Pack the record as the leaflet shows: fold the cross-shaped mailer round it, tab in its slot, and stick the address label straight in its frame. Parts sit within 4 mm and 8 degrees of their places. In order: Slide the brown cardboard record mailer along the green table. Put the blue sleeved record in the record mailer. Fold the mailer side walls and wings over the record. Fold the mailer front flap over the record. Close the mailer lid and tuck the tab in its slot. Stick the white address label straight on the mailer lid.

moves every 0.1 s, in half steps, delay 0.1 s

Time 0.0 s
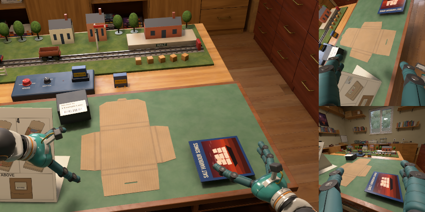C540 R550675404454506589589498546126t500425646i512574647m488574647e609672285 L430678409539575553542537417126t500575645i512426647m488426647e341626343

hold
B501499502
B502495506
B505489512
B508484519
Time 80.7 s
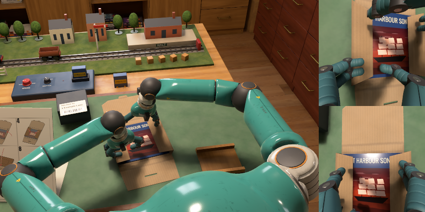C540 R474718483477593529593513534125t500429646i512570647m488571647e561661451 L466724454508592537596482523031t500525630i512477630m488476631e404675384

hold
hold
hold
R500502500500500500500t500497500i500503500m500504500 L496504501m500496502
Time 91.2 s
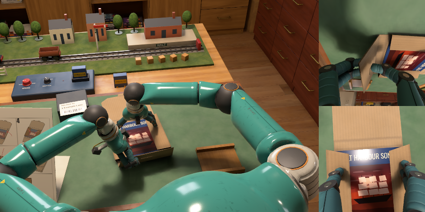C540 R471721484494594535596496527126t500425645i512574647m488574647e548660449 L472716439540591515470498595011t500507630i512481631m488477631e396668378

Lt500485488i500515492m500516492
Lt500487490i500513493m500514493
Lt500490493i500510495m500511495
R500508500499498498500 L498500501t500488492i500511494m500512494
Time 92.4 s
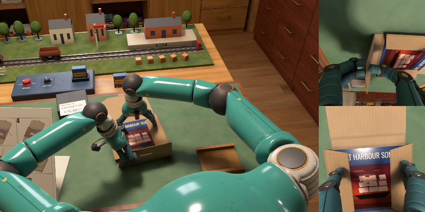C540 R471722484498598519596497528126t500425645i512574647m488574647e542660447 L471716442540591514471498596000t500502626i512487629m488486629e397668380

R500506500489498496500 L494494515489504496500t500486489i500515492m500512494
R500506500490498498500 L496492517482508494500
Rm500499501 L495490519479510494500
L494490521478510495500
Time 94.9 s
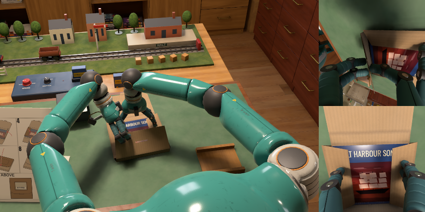C540 R471722484500600509596498528126t500426646i512574647m488574647e538660446 L467713459546586477490530595003t500504628i512481632m488486630e420664400

Rt500500499 L495498491537482510500t500524500i500487498m500484501
Rt500499499 L496498485537482510500t500527500i500484497m500487501
Rm500498501 L497498484538482508500t500516501i500486498m500493501
L497500490536484509500t500505500i500491498m500499500
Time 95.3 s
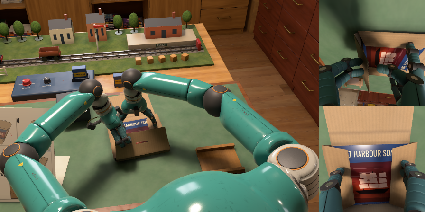C540 R471722484500600509596498528126t500426646i512574647m488574646e538660446 L466712458539592508476502597034t500523629i512470631m488474630e405664389

Rt500499499 L493502504532486507500t500499501i500502501
L489504515529488507500i500508501m500502500
L487508519526488507500i500510501
Rt500499500m500498501 L485510520525488508500t500499500m500502500
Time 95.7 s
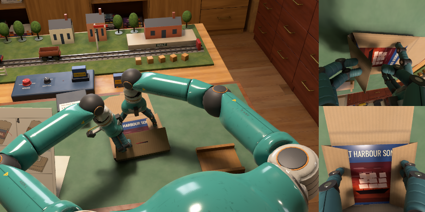C540 R471722484500600509596498528126t500426645i512574647m488574646e538660446 L464712459531588535466476591042t500528629i512466630m488473630e398664381

L489514517517492511500i500507500
Rt500500501 L489518512513494515500
Rt500501501 L491520508510496518500i500505500
L493522504506496516500m500499500
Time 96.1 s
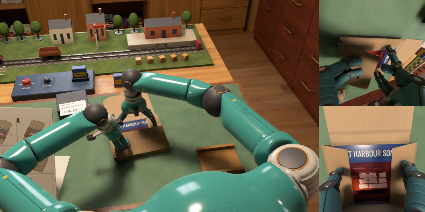C540 R471722484500600509596497528126t500425646i512574647m488574647e538660445 L461715463521584549462461584036t500527629i512474630m488474630e397666380

L495524494498498510500
L496524485492502506500i500499501
L498522478490504506500
L498516473490502506500i500496502
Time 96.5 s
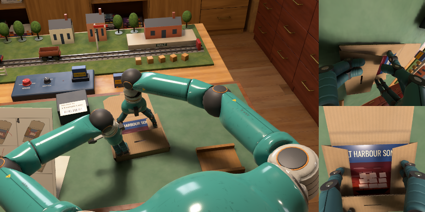C540 R471722484500600509596498528126t500426646i512574647m488574647e538660446 L460720462513586549465457584034t500527629i512479629m488474630e398667381

L500510469490502503500i500494502
Rt500500499 L501508467491502502500i500493503
L501510467493502501500i500492503e494492492
Rt500499499 L501512467493502501500i500492503
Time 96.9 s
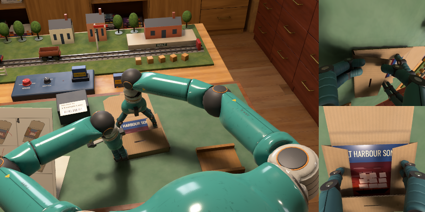C540 R471722484500600509596498528126t500426646i512574647m488574647e538660446 L460721455511590543468462587034t500527629i512478629m488474630e397666380

L500510466493502501500i500491504
L500512469493500501500
Rt500501501m500499501 L502510477498500501500i500501499
L503514485504500502500i500503498
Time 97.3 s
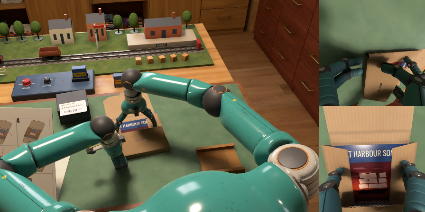C540 R471722484500600509596497528126t500425645i512574647m488574647e538660445 L460723448511592539469466589038t500527629i512470632m488474630e396665378

Rt500502501 L499520490508498504500t500500501i500504498
L499520496510498502500t500500501
L500512506
L497510513497500500500
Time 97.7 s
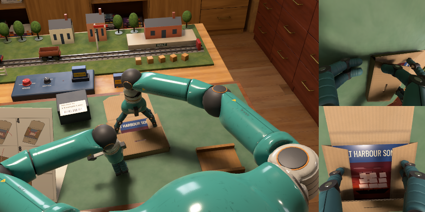C540 R471722484500600509596498528126t500426646i512574647m488574647e538660445 L460726446508589544469460586037t500527629i512473630m488474630e395668376

L495508519t500500502
L495506522496500498500t500502503
Rt500502501 L495508519492502496500
L496508517487502497500t500504503
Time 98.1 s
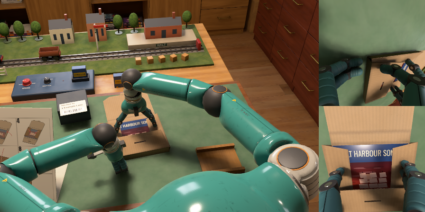C540 R471722484500600509596498528126t500426646i512574647m488574647e538660445 L460727449508590543469461587034t500525628i512474630m488474630e396668378

L496508514486502496500t500504503
Rm500498500 L497510513486502496500
L498512510487502497500t500504504
L498514507489502496500
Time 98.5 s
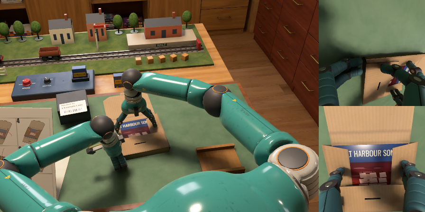C540 R471722484500600509596498528126t500426646i512574647m488574647e538660445 L459727451511593535470470590035t500526628i512474630m488474630e398667380

Lt500505505
Rm500501500 L498514504t500506506
Lt500507506
Lt500508506
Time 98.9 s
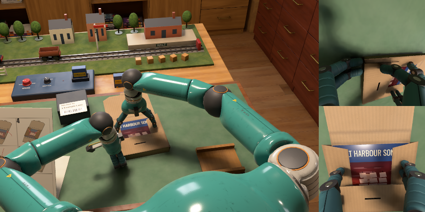C540 R471722484499600509596498528126t500426646i512574647m488573647e538660445 L459727451513594532470473592034t500525627i512474630m488474630e398667381

R500500500m500501500 Lt500508507
R500482500 Lt500509507
R498464504502498499500t500506500i500493500m500494500 Lt500509507
R499460508503498500500t500510499i500488500m500488500
R501466517504494505500t500509499i500489500 Lt500509507
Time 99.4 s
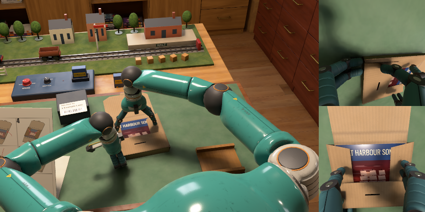C540 R471718484500600510596498528126t500429647i512572647m488573647e539658446 L459727451513594532470473592035t500526628i512474630m488474630e398667381

R507476536508486509500t500508499i500490499m500490499 Lt500509507
R510484552513482513500t500506499i500489499m500490499 Lt500509507
R510490559516480516500t500505500i500489500m500489500 Lt500509507
R511490563517478517500t500506500i500488500m500488500
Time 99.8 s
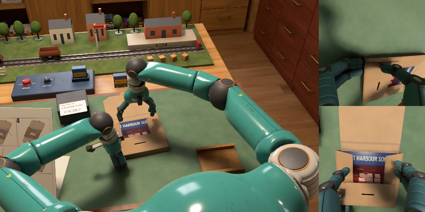C540 R472712491492598516593501537100t500440646i512557647m488558647e543655448 L459727451513594532470473592036t500527629i512474630m488474630e398667381

R511490563517476517500t500507500i500487497m500488498 Lt500509506
R509492555514480514500t500508500i500488493m500488494
R506498529508490506500t500508500i500487487m500488488
Rt500508498i500488487m500488486
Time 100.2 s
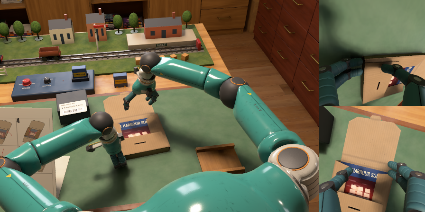C540 R474709504477594525585507552077t500448646i512542644m488543645e551656450 L459727452512594532470473592037t500528630i512474630m488474630e398667381

Rt500508495i500489491m500489490
Rt500509491i500490496m500490495 Lt500507505
Rt500510488i500498499m500497499
Rt500512488i500496499m500495499
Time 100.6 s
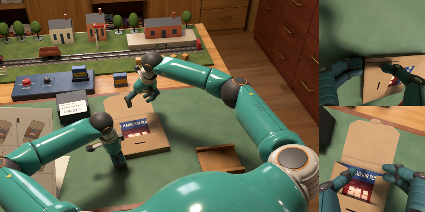C540 R475709505477594526584506553052t500458641i512528631m488529631e552656450 L459727452513594532470473592038t500528630i512474630m488474630e398667381

R497504505t500510492 Lt500506504
Rt500508496
Rt500506499 Lt500505504
R498502501t500499502i500495498m500495498
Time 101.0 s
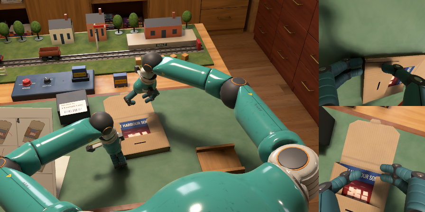C540 R475709505477594526584506553036t500471629i512524630m488524631e551656450 L459727452513594532470473592038t500528629i512474630m488474630e398667381

Rt500502500i500499500m500499500
Rt500502500 Lt500504504
R500502503i500502501m500502501 L498516504
R503502503 L500516506494502500500 B500499502
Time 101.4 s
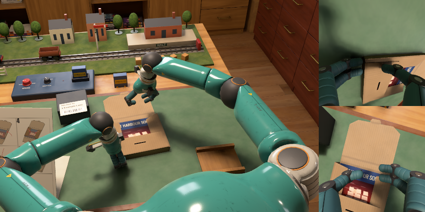C540 R474709505477594526584506553031t500474630i512522630m488522630e551656450 L459727452513594532470473592038t500528629i512474630m488474630e398667381

R505502503500502500500 L501516504t500504504 B499499503
R507502505 L502516506496502498500t500504504 B499498505
R508502506500502500500 L502516506t500502502i500501500m500501500 B499497506
R509502505498504501500 L504516507497504500500t500498500i500503499m500503499 B499496508
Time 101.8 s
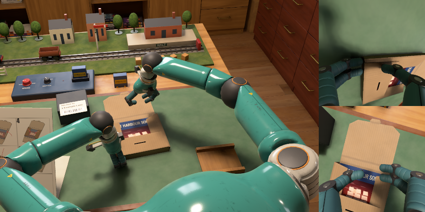C540 R475709505477594526584506553031t500475630i512523630m488523630e552656450 L459727452513594531471473592037t500528629i512474630m488474630e399667381

R514502507 L504516507t500496499i500504499m500504499 B499496509
R514502507500504500500 L505514506496504498500m500504499 B499495510
R514502507500506500500 L506514508496504498500 B499494511
R518502509500506500500 L508514509497504500500m500503499 B498494513
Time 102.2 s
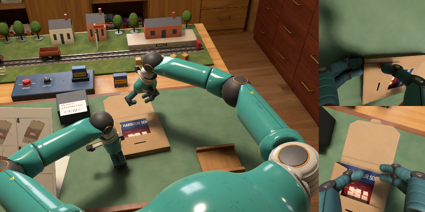C540 R474709505476594525584507553031t500475630i512523630m488523630e553656452 L459727452513594531471473592036t500527627i512474630m488475630e401667379

R521502509499506498500 L509514511497506500500t500497501 B498493514
R521502509499506498500 L509514511496506498500 B498492515
R522502510500506500500 L509514511496506498500t500498501i500503499 B498492516
R525502511500506500500 L510514512497506500500m500502499 B498492517
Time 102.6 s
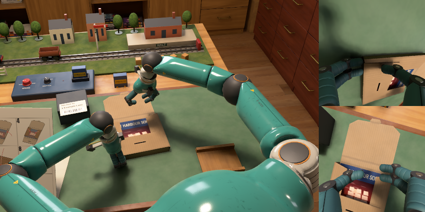C540 R474709505477594525585507553031t500475630i512523630m488523630e554656454 L459727452513594531471474592036t500527627i512474630m488475630e404667376

R523502509500506500500 L512514514497508500500 B498491518
R525500511500508500500 L512514514499508498500m500502500 B498490519
R527502511500508500500 L513514515499508498500t500498502 B497490520
R529502512500508500500 L513514515497508500500 B497490521
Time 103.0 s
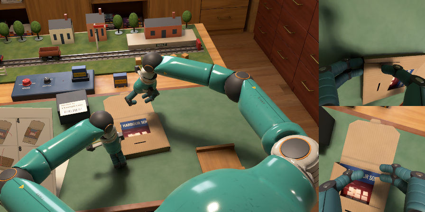C540 R475709505476594526585507553031t500475630i512523630m488523630e556656458 L459727452513594531471473592036t500527627i512474630m488475630e408668373

R530502511500510500500 L513514515497508500500 B497489521
R532502513500510500500 L514514517496508498500e515500518 B497489522
R533502514499508498500 L514514517496508498500 B498489523
R530500514499508498500 L514514517497510500500 B498489523
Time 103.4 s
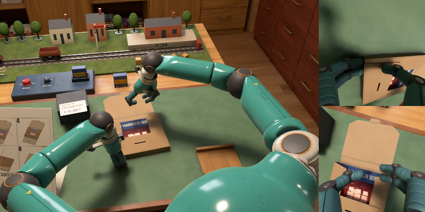C540 R475710505476594526585507553031t500475630i512523630m488523630e558656462 L459727452513594531471474592036t500528627i512474630m488475630e413667370

R529502512500510500500 L514514517497510500500 B497488523
R533502514500510500500 L515514518497510500500 B497488524
R534502513500510500500 L515514518497510500500 B497488524
R533502514500510500500 L515514518499510498500 B497488524
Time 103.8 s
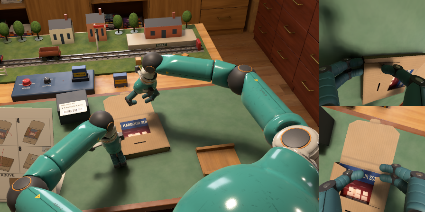C540 R475709505476594526585507553031t500475630i512523630m488523630e559655466 L459727452512594531471474592036t500528627i512474630m488475630e419667367

R533502514500510500500 L515514518499510498500 B497488525
R533500514500510500500 L515514518496510498500 B497488525
R532502513499510498500 L515514518496510498500 B497488524
R532502513499508498500 L514514517497508500500 B497488523
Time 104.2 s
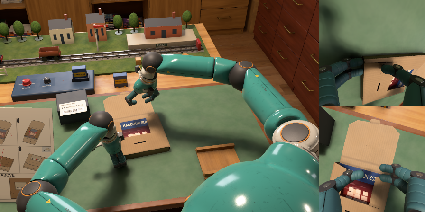C540 R475709505476594526585507553031t500475630i512523630m488523630e561655471 L459727452513594531471474592036t500528627i512474630m488475630e426667364

R532502513500508500500 L514514517499508498500 B497488523
R532502513500510500500 L514514517499510498500 B497488524
R532500513500510500500 L516514516497510500500 B497489523
R530500514500508500500 L514514517497508500500 B497489522
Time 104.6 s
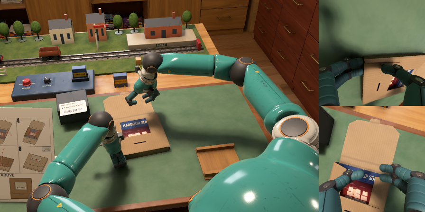C540 R475710505477594526585507553031t500475630i512523630m488523630e562654476 L459727452513594531471473592036t500528627i512474630m488475630e432668362

R529502512500508500500 L513514515496508498500 B498489521
R527502511499508498500 L514514514496508498500i500502500 B498490521
R526502512499508498500 L513514515499508498500 B497490520
R526500509500508500500 L512514514499508498500 B497490519
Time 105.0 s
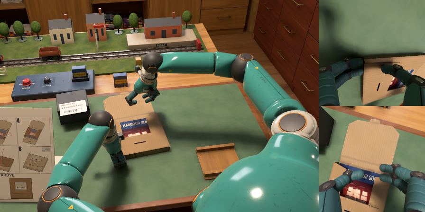C540 R475710505477594526584507553031t500475630i512523630m488523630e563654481 L459727452512594531471474592036t500528627i512474630m488475630e438667361

R526500509500508500500 L513514513497508500500 B498491519
R523502512500508500500 L513514513497506500500 B498492518
R521504509500506500500 L510514512497506497500t500499502m500501500 B498492516
R521500509500506500500 L509514511497506497500 B498492515
